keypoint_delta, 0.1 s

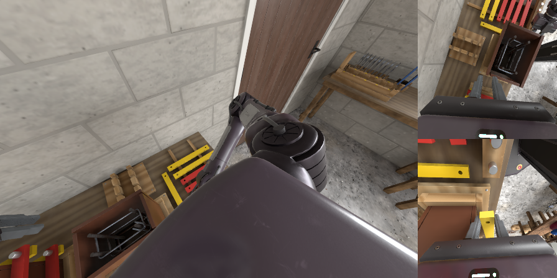R -108 681 34, -40 84 -36, 67 0 -74, 30. L -434 403 37, 16 97 20, 77 0 -63, 21. Base. Camera 811, 0 80 60, 100 0 0

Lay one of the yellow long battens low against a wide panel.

R489505487512499489469499530 L500500500 B500500500
